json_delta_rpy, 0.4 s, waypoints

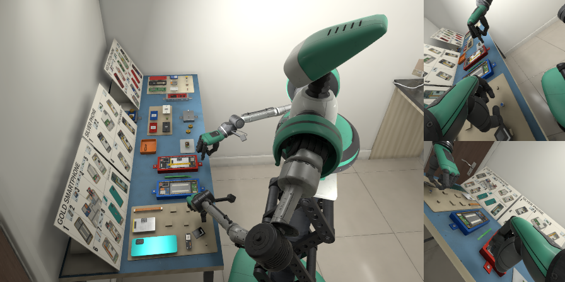R 417 -103 924, 31 31 -90, 65 62 44, 0, tips 21 44 80, 17 47 124, 6 44 74, -10 40 66, -22 39 59. L 336 182 889, 0 0 -100, -44 90 -1, 10, tips 17 -28 106, 18 -62 108, 7 -44 74, -10 -41 66, -22 -39 60. Base. Camera 87 1031 1941, 20 -76 -62, -97 -26 2

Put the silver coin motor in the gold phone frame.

{"right": {"position": {"x": 0.3, "y": -0.2, "z": -0.2}, "thumb": {"thumb_x": 0.0, "thumb_y": 0.1, "thumb_z": -0.4}, "index": {"index_x": 0.0, "index_y": -0.1, "index_z": 0.0}, "middle": {"middle_x": 0.0, "middle_y": 0.0, "middle_z": -0.1}, "ring": {"ring_x": 0.0, "ring_y": 0.0, "ring_z": 0.1}, "little": {"little_x": 0.0, "little_y": 0.0, "little_z": -0.1}}, "left": {"position": {"x": -1.3, "y": 1.7, "z": -6.1}, "rotation": {"roll": 0.1, "pitch": 0.3, "yaw": -0.1}, "grip": 0.07, "thumb": {"thumb_x": 0.1, "thumb_y": -3.4, "thumb_z": 0.3}, "index": {"index_x": 0.2, "index_y": -1.1, "index_z": 0.6}, "middle": {"middle_x": -0.2, "middle_y": 0.1, "middle_z": 0.5}, "ring": {"ring_x": 0.0, "ring_y": 1.0, "ring_z": 0.0}, "little": {"little_x": 0.7, "little_y": 0.1, "little_z": -0.1}}}
